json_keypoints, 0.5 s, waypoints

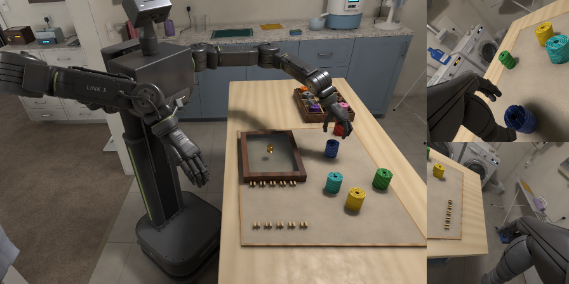R 503 -265 270, 0 0 -100, 100 0 0, 81, tips 13 -10 103, 18 89 104, 3 90 105, -11 90 102, -24 88 86. L 653 325 116, -1 0 -100, -100 -3 1, 56, tips 13 -5 104, 20 -73 105, 6 -74 105, -8 -34 56, -18 -33 50. Base. Camera 903 -594 723, -56 58 -59, 75 66 -7
{"right": {"points": [503.0, -265.2, 389.7, 452.4, -265.3, 269.8, 553.0, -265.3, 269.6], "thumb": [12.6, -10.4, 103.3], "index": [17.7, 89.0, 104.3], "middle": [3.3, 89.6, 105.3], "ring": [-10.5, 89.9, 102.2], "little": [-23.7, 87.8, 85.8]}, "left": {"points": [653.5, 324.9, 236.1, 614.7, 324.0, 116.4, 690.5, 326.5, 115.8], "thumb": [12.5, -5.1, 104.5], "index": [20.2, -73.4, 105.5], "middle": [5.5, -73.6, 105.5], "ring": [-8.4, -33.7, 55.6], "little": [-18.0, -32.9, 50.2]}, "base": [0.0, 0.0, 0.000]}

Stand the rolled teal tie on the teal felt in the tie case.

{"right": {"points": [503.1, -266.1, 389.5, 452.5, -266.1, 269.7, 553.1, -266.1, 269.4]}, "left": {"points": [732.5, 150.5, 221.7, 693.3, 149.4, 101.9, 771.0, 151.9, 101.6], "thumb": [12.6, -4.9, 104.5], "index": [20.2, -74.4, 105.5], "middle": [5.5, -74.6, 105.5], "ring": [-8.4, -33.6, 54.7], "little": [-17.8, -32.9, 50.3]}, "base": [0.1, 0.0, 0.000]}
